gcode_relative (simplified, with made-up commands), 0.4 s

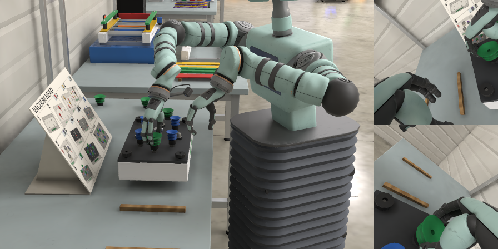R 561 149 147, 0 0 -100, 77 64 0, 32, tips 12 18 104, 20 63 105, 6 63 105. L 471 290 218, 0 0 -100, -99 -17 0, 43, tips 13 -11 104, 20 -67 105, 5 -67 105. Base. Camera 1005 1497 750, -35 -86 -37, -93 38 0

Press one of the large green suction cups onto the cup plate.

T1 G91 G1 X-0.9 Y0.0 Z-12.4 A0.0 B0.0 C0.0 S17.5
T2 G91 G1 X-0.5 Y-1.2 Z0.0 A0.0 B0.0 C0.0 S43.0
